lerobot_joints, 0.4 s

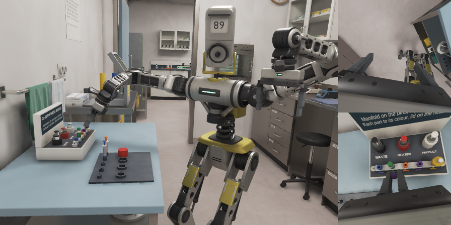R joints 112 70 -116 107 -116 74 76, 501 -417 942, 44 -32 -84, -58 -81 0, 15. L joints 5 120 15 104 124 -101 20, 325 396 1119, 0 0 -100, 0 -100 0, 110. Torso joints 356. Base. Camera 1135 682 1268, -72 -66 -21, -68 74 3
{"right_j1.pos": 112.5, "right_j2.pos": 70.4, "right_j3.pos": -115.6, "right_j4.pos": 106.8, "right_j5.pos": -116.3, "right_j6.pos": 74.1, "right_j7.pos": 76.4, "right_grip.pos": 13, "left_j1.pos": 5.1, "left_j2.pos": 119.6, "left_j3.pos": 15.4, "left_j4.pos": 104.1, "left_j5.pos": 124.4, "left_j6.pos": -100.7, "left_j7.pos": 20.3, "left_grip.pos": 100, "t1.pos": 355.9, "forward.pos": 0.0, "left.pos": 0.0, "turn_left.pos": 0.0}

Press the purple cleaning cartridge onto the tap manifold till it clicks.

{"right_j1.pos": 117.2, "right_j2.pos": 79.8, "right_j3.pos": -117.4, "right_j4.pos": 104.2, "right_j5.pos": -115.8, "right_j6.pos": 74.2, "right_j7.pos": 67.8, "right_grip.pos": 0, "left_j1.pos": 5.1, "left_j2.pos": 119.7, "left_j3.pos": 15.4, "left_j4.pos": 104.1, "left_j5.pos": 124.4, "left_j6.pos": -100.7, "left_j7.pos": 20.3, "left_grip.pos": 100, "t1.pos": 356.0, "forward.pos": 0.0, "left.pos": -0.1, "turn_left.pos": 0.0}
